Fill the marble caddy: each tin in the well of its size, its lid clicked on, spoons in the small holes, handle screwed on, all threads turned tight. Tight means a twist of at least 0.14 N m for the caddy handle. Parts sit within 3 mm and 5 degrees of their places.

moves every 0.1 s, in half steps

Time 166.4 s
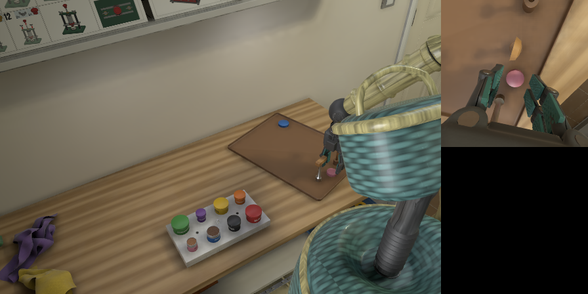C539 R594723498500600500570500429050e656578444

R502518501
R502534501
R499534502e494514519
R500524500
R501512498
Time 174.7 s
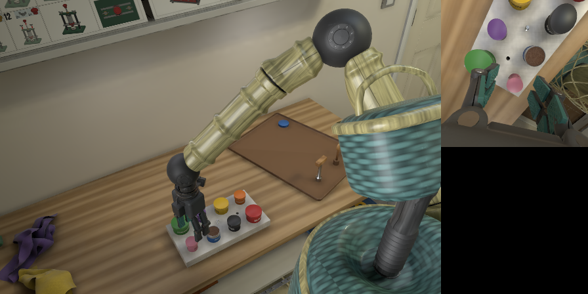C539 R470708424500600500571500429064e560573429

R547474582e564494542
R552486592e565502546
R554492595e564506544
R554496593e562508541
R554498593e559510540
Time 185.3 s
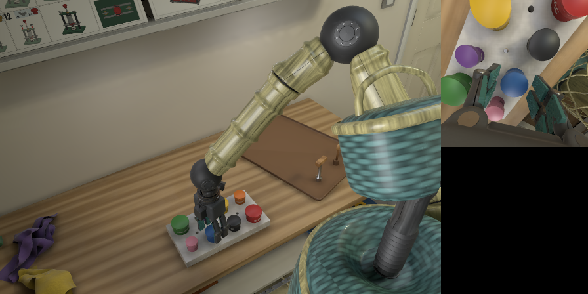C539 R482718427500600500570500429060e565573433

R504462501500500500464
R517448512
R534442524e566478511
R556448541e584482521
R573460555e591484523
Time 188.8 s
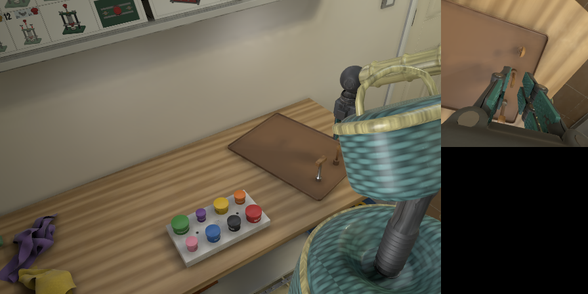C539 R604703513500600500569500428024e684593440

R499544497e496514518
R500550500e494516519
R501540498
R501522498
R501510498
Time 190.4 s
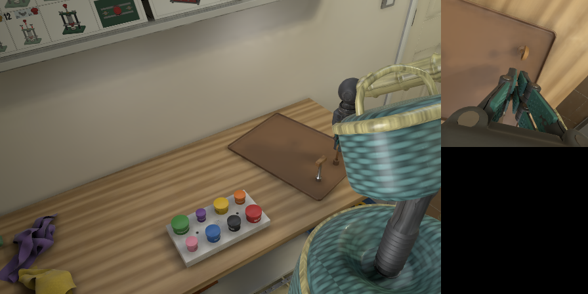C539 R604713513500600500569500428006e683596445

hold
R498482499
R498458499e507488485
R499428497e512482475
R496410494500498500500e510476468
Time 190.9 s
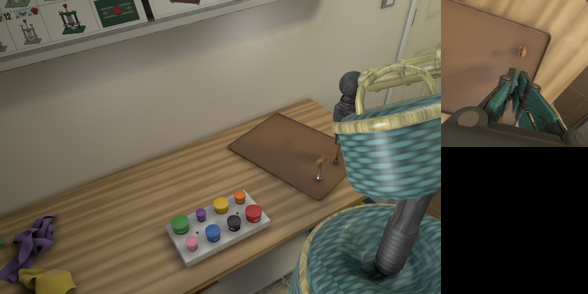C539 R604704513500600501569500428006e684593441

R474408483498492499500e498472472
R450418471499484497500e485470482
R433434460501474498500e473470491
R423450452500468500500e469474498
R423464452500464500500e469482505
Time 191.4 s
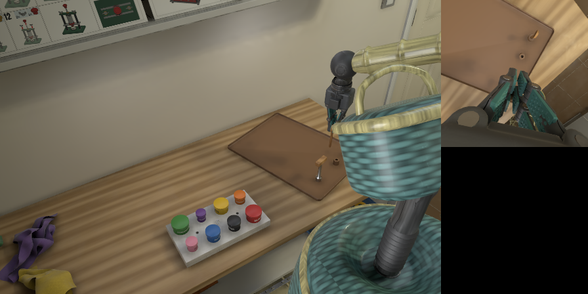C539 R590684505501600501581500442006e680585436

R426474455498462499500e469488511
R431482459497464501500e470492514
R435486460499464502500e472492514
R439488461499462502500e474494515
R440492464499462502500e472496516
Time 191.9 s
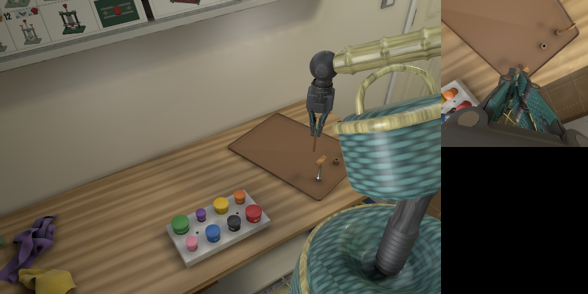C539 R571678493500600501597500474006e672582439

R442494465500464500500e471500518
R444494465500464500500
R446494466497462501500
R445496468497462501500
R447498468500464500500e469502517
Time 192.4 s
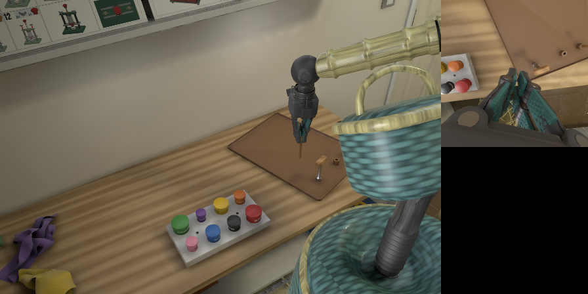C539 R556677484500600500599500510006e662581444

R449500469500464500500e470504520
R449498469499464502500e471502518
R449498469499464502500e469502519
R449500469500462500500e467504519
R451502470500462500500e465504518
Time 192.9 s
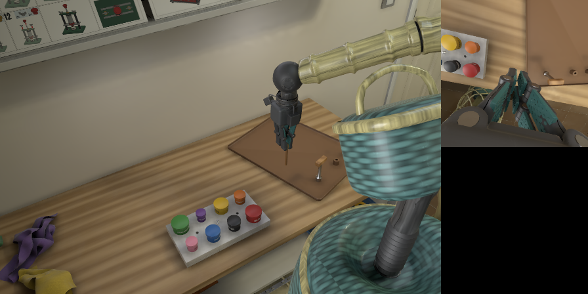C539 R541676476500600500590500544006e653581449

R451502470500464500500e464506520
R451500470500464500500
R451504470499464502500
R451504470499464502500
R451504470500464500500e460510521
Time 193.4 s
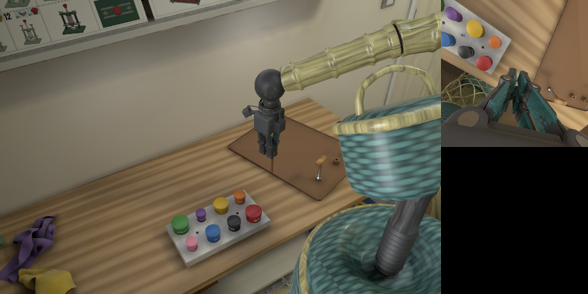C539 R528677467500600500569500573006e642582454

R449504469500462500500
R449506469500462500500
R449506469500464500500
R447506468499464502500e454514519
R447508468499464502500e453518521
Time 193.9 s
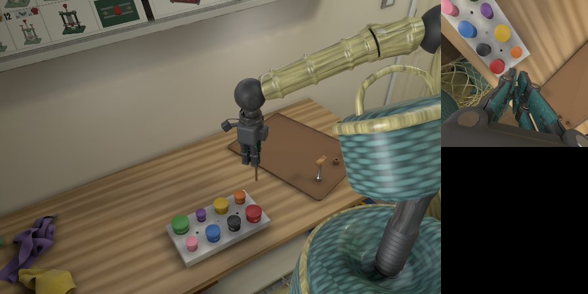C539 R513679459500600500539500592006e628585459

R447510468500464500500e450514518
R446510466500464500500e446514516
R445510463500462500500e445514514
R442512465499462502500e441516513
R440514464499464502500e439518512
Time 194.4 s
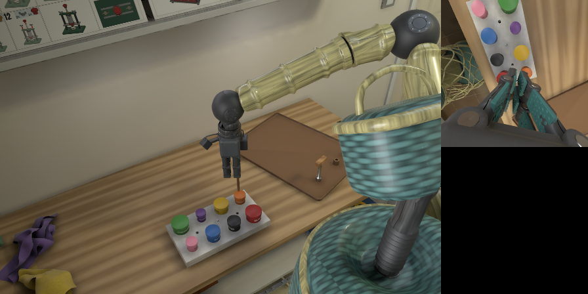C539 R498682449500600500504500600006e612588463

R439518461500464500500e434520510
R433522460500464500500e428522508
R430526456499464502500e424524507
R426532455499464502500e417528505
R423540452499466502500e411532501
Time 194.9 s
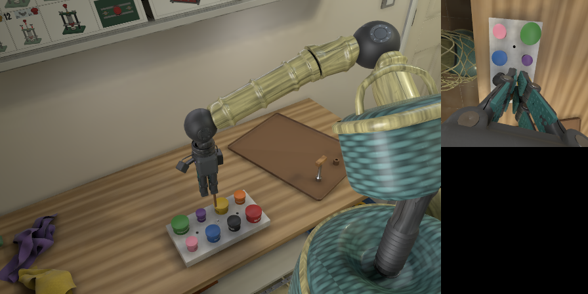C539 R479688438500600500469500595006e591595465

R428550456499470502500e414536500
R440556464502478501500e425536499
R464552476501488503500
R484538491499494502500
R497518497
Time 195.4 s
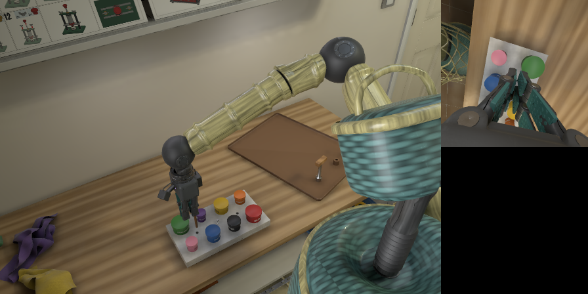C539 R466702430500600500452500588006e574603465

hold
R500500500
hold
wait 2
R502500501
hold
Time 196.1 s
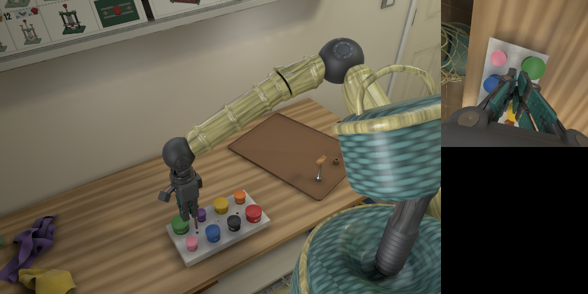C539 R466702430500600499452500588006e574603465

hold
hold
hold
R501504498
R499508496
R497510495
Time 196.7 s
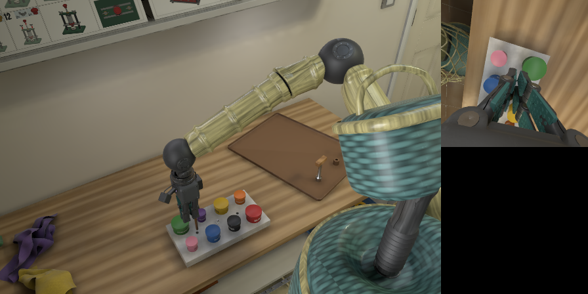C539 R466704429500600499452500588006e573604465

R497510495
R499510496
R501510498
R500510500
R500512500
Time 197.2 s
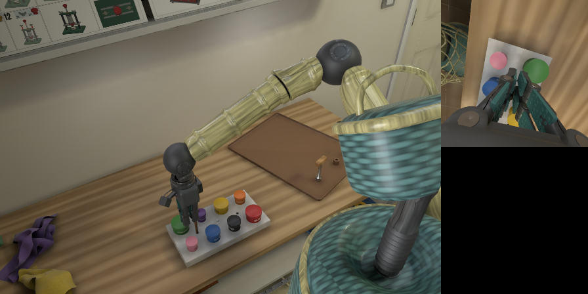C539 R466707429500600499452500588006e572604465

R500512500e496510505
R500512500e498510506
R500512500e497506501
R501510498e497504501
R501510498e497504501
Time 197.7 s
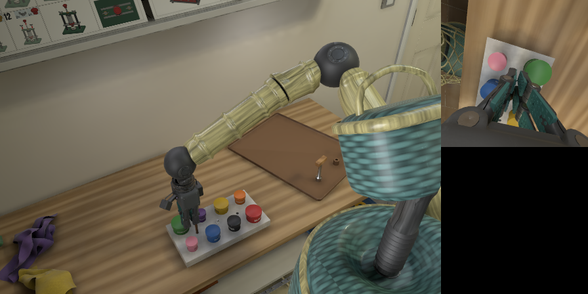C539 R466710429500600499452500588006e571606466

R500510500e496504501
R500510500e496506501
R498510499e497504501
R498508499e497504501
R500500500
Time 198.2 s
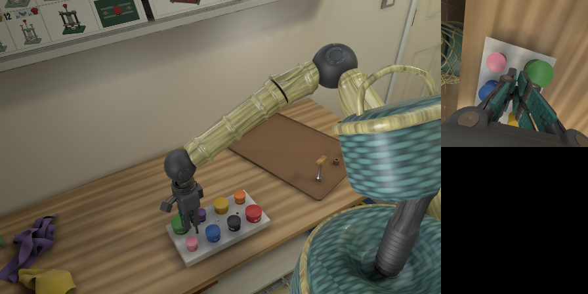C539 R466712429500600500452500588006e570607466

hold
hold
hold
hold
hold
R500500500500500500510
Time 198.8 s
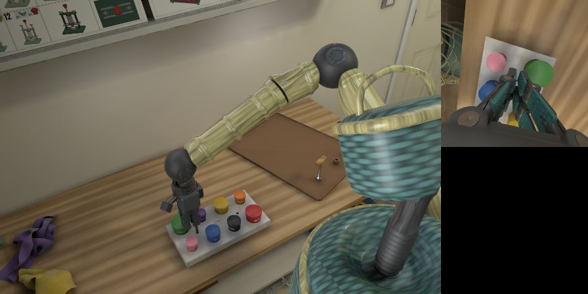C539 R466712429500600500452500588006e571607466

R500500500500500500505
hold
hold
hold
R501494498
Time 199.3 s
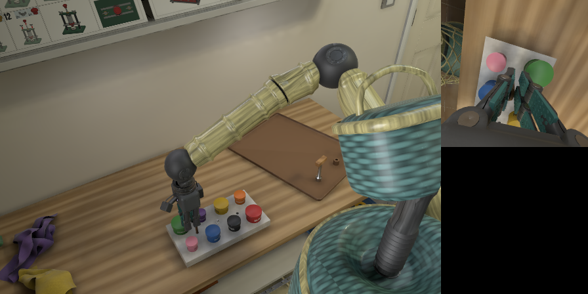C539 R466712429500600499452500588011e571607466

R499486497500500500509
R500470500
R500458500
R500458500
R500468500e509490497
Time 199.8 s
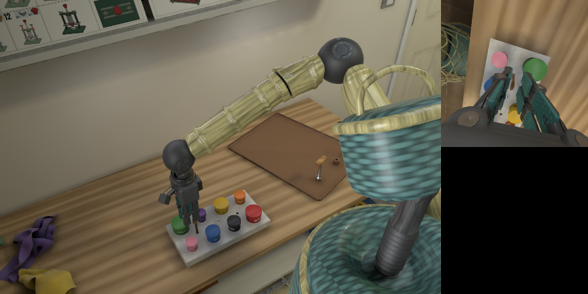C539 R466703429500600500452500588020e573603464

R500484500e506498500
R500496500e502500501
hold
hold
R516500509500500500504
R535498522
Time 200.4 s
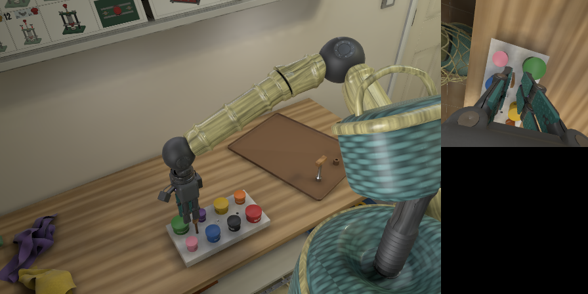C539 R467701429500600500452500588022e575602464

R559496538502498501500e562498522
R577496548500496500500e584502527
R585496555500496500500e595502526
R587496557500496500500e598502521
R589496556501496498500e599504517
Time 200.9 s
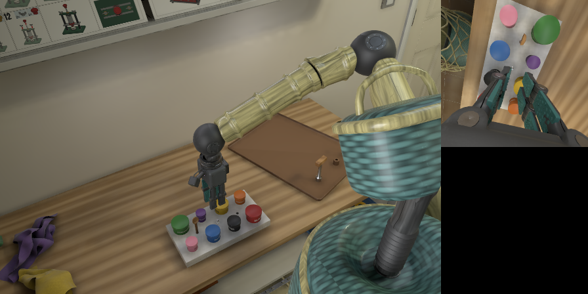C539 R488700443499600500450500586024e598602471

R589496556501496498500e600508515
R589496558501496498500e599508511
R589496558501494498500e601510507
R589496556501494498500e600514503
R589496556501494498500e599516498
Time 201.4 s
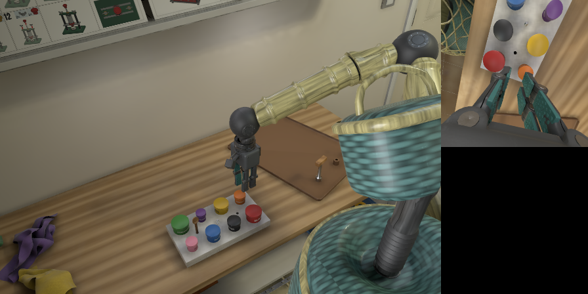C539 R513699458499600500446500584024e627605474

R589496558501494498500e599518494
R587496557501494498500e597518491
R589496556501496498500e599520488
R589496558501496498500e593522484
R589498558503494499500e590524481
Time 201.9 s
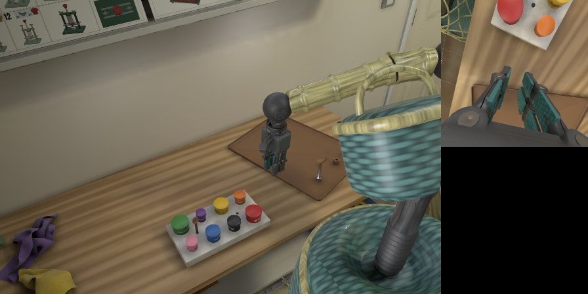C539 R538699474499600500441500581024e655612471

R587498557503494499500e587526478
R587498555501494498500e583528476
R589498558501494498500e582530474
R589498558501494498500e576528472
R589498558501494498500e571528470
